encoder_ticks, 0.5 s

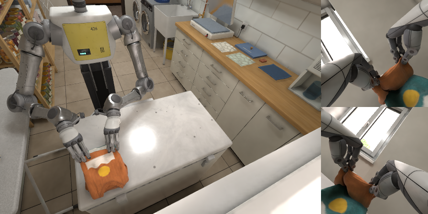R joints 25 34 -39 106 -19 -40 62, 718 -149 170, 67 18 -72, 70 17 69, 1, tips 17 40 134, 26 57 136, 6 58 138, -11 52 131. L joints 34 12 -47 94 -31 -51 64, 721 -40 168, 67 -17 -73, -71 17 -69, 0, tips 17 -43 134, 26 -56 136, 6 -55 137, -11 -51 131. Torso joints 786. Base. Camera 1081 -19 829, -58 33 -74, 41 91 9
2331,2439,1606,3253,1833,1598,2752,1,17,40,134,26,57,136,6,58,138,-11,52,131,2433,2189,1508,3114,1694,1467,2772,0,17,-43,134,26,-56,136,6,-55,137,-11,-51,131,786,0,0,2048

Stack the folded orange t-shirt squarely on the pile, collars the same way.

2329,2481,1564,3318,1938,1504,2739,0,23,86,108,18,27,121,5,40,128,-11,51,131,2421,2198,1484,3173,1797,1373,2732,0,24,-89,108,19,-29,121,5,-38,127,-11,-51,131,785,0,0,2048
